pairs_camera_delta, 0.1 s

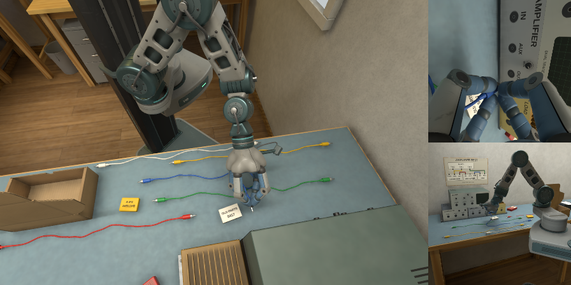R 104 168 571, 14 98 15, -62 21 -75, 9, tips 0 -19 155, 10 0 152, 0 9 152, -17 0 155. Base. Camera 664, -1 -53 -85

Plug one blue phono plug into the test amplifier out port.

position x=-5 y=+25 z=+1 rotation rx=+0.0 ry=+0.3 rz=+0.5 grip=-9 thumb thumb_x=+0 thumb_y=+9 thumb_z=-3 index index_x=-7 index_y=+0 index_z=-4 middle middle_x=+0 middle_y=-7 middle_z=-4 ring ring_x=+14 ring_y=+0 ring_z=-7 | base forward=+0 left=+0 turn_left=+0.0
